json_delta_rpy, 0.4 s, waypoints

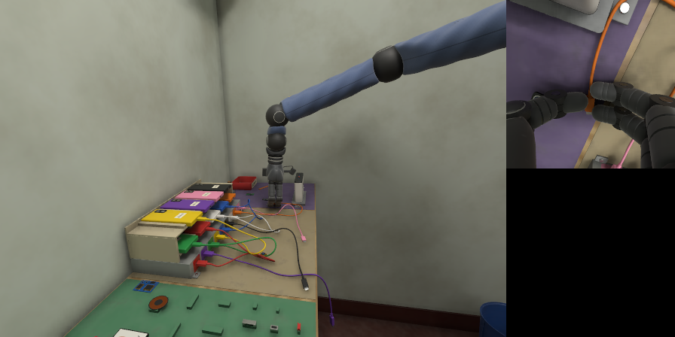R 920 -379 812, 9 0 -100, -51 86 -5, 3, tips 0 -15 158, 15 9 160, -15 13 160. Base. Camera 495 499 1200, 49 -84 -23, -87 -49 -5

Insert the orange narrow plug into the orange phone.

{"arm": {"position": {"x": -0.8, "y": 0.7, "z": 25.0}, "rotation": {"roll": 0.1, "pitch": 0.0, "yaw": 0.1}, "grip": 0.00, "thumb": {"thumb_x": 0.0, "thumb_y": 4.5, "thumb_z": -2.4}, "index": {"index_x": 0.0, "index_y": -3.9, "index_z": -1.9}, "middle": {"middle_x": 0.0, "middle_y": -3.2, "middle_z": -1.5}}}
